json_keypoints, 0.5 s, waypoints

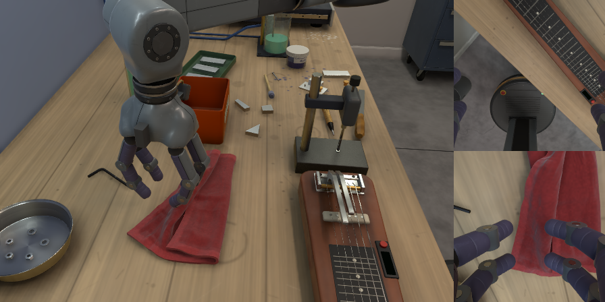R 669 -551 66, 1 -2 -100, -52 86 -2, 35, tips 22 -27 176, 22 27 176, -22 27 176, -22 -27 176. L 615 -44 275, 0 0 -100, 0 -100 0, 151, tips 22 88 176, 22 -88 176, -22 -88 176, -22 88 176. Camera 885 -134 504, -50 -60 -62, -77 64 1
{"right": {"points": [668.2, -548.8, 186.1, 683.5, -574.8, 66.8, 655.2, -527.9, 65.5], "thumb": [22.2, -27.0, 175.7], "index": [22.1, 26.9, 175.5], "middle": [-22.1, 27.1, 175.8], "ring": [-22.1, -27.0, 175.7]}, "left": {"points": [615.0, -44.3, 395.1, 615.2, -129.8, 275.1, 615.1, 41.5, 275.2], "thumb": [22.1, 87.6, 175.9], "index": [22.1, -87.6, 175.9], "middle": [-22.1, -87.6, 175.9], "ring": [-22.1, 87.7, 175.9]}}

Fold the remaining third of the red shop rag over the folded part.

{"right": {"points": [715.3, -538.2, 150.7, 727.9, -562.8, 30.7, 702.6, -514.2, 30.6], "thumb": [22.2, -27.1, 175.7], "index": [22.1, 27.0, 175.5], "middle": [-22.1, 26.7, 175.7], "ring": [-22.1, -27.1, 175.7]}, "left": {"points": [615.4, -44.2, 394.9, 615.4, -129.8, 274.8, 615.3, 41.5, 274.9]}}
